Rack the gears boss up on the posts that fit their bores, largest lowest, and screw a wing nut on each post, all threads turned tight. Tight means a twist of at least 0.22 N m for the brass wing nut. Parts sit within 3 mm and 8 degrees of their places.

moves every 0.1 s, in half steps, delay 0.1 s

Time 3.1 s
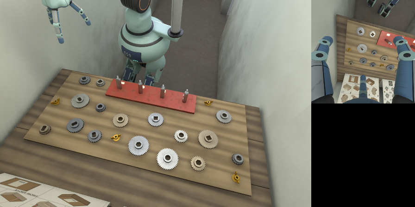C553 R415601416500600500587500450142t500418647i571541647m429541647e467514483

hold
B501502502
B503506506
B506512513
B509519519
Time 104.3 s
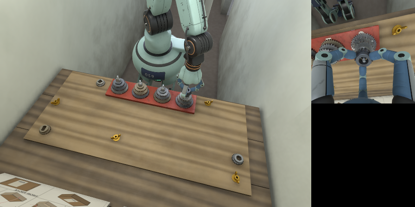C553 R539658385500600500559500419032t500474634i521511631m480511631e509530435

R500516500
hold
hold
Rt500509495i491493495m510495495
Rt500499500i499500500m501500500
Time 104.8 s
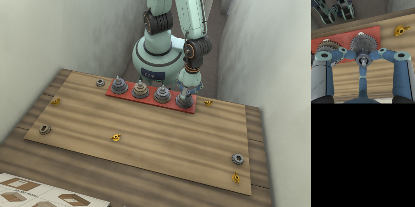C553 R539660385500600500559500419032t500474633i521512632m480511631e509530434

R500498500t500498500i502501500m498501500
R500494500t500495500i503502500m496502500
R500474500t500494500i505503500m494504500
R502454496t500496499i505504500
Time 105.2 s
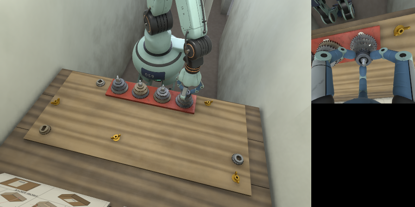C553 R539658385500600500559500419040t500470633i524513632m477513632e509530435

R514444481498496500500i503502501
R526450461500492500500t500501500
R544472432500484500500t500501500
R560498410500478500500m500500501
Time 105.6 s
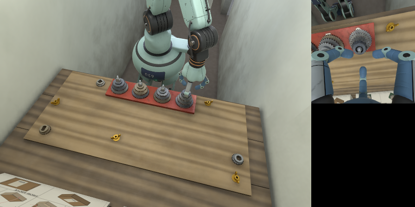C553 R543648379501600500562500422046t500468633i527516633m473515632e509530435

R569516399500472500500
R570526397500468500500
R570528397498466500500
R570528395498466500500
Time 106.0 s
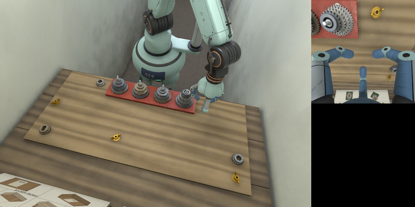C553 R559653355500600501580500440046t500469633i527515633m473515633e521540416

R570528397498466500500
R572530395498466500500
R570530395498466500500
R567530399498470498500
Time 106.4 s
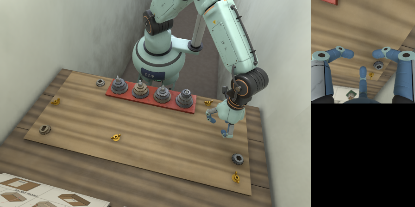C553 R574659332500600501592501461046t500469633i527515633m473515633e533558400

R563532406496476498500
R555536418496480500500
R536542446498488500500
R517544474
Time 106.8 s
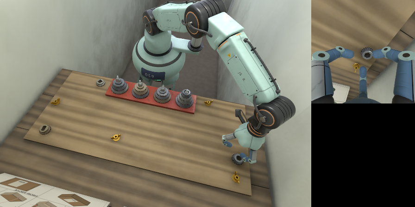C553 R585667316500600501597501475046t500469633i527515633m473515633e543581389

R505528490
hold
hold
hold
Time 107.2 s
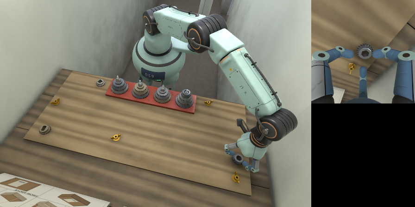C553 R586670315500600500597500475046t500469633i527515633m473515633e544584388

R504516500498498500500
R508530499t500504500i495497500m505497500
R508536499
R504530500t500503500m505497500
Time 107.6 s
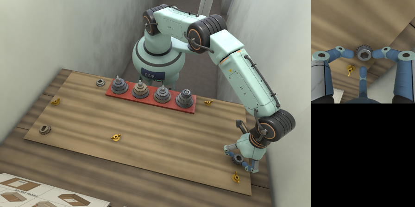C553 R587675315500600500597500476041t500471633i525514633m475514633e545587387

R500518500t500505500i495497500m505497500
R498506500t500505500i495497500m505497500
Ri499500500m505497500
Rt500501499i496498498m504498498
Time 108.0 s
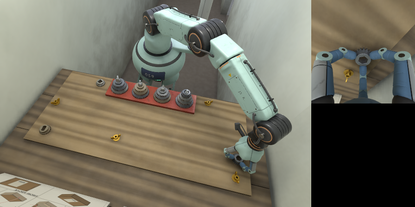C553 R587678315500600499597500476031t500476633i521512633m480511634e545588387

Rt500507496i488493492m512493492
Rt500512492i480489486m518490485
Rt500510494i484492489m515492489
Ri485492490
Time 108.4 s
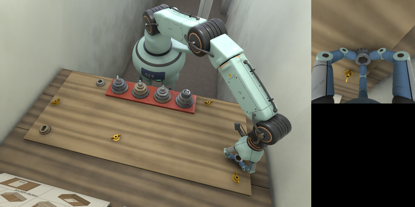C553 R587678315500600500597500476029t500476632i520511632m482510632e545588387

R500496502i484492490m515492490
R491480507t500510494
R478462518500502500500i483491489m516491489
R449460541t500511494
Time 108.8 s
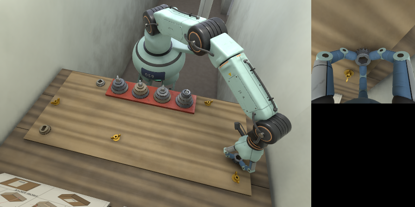C553 R586675316500600499597500476029t500476632i520511632m482510632e543582389

R423466562502504500500t500512493i482490488m517490488
R405468574502506500500t500513492i480489486m519489486
R403470580500508500500t500514491i479489485m519489485
R400472582500508500500
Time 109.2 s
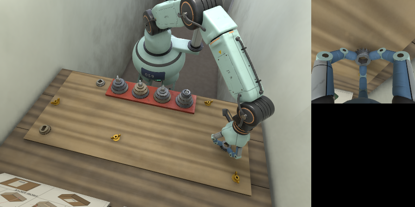C553 R567667331501600499596499472029t500477632i520511632m482510632e530559398

R399472581502508500500t500514492
R399474579502508502500
R401474580502508502500
R400474582502508500500
